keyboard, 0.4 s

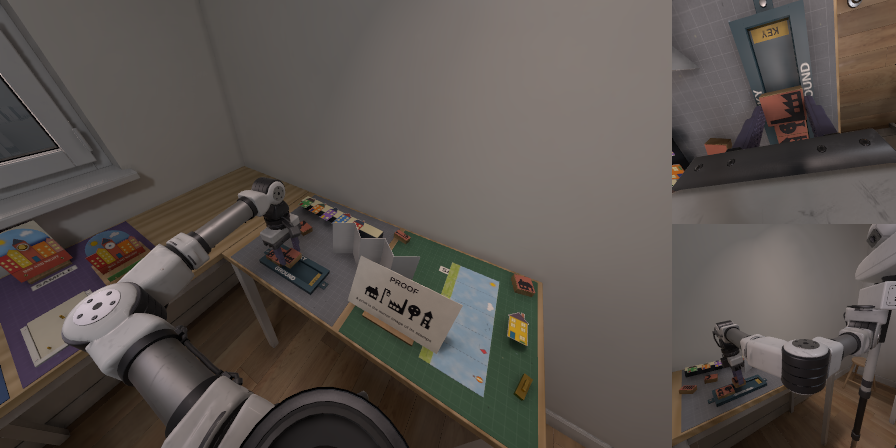R -145 530 472, 12 99 -8, -56 0 -83, 55. Base. Camera 592, 0 65 76, 100 0 0

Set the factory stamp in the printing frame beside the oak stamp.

> a1 f17 w1 x10
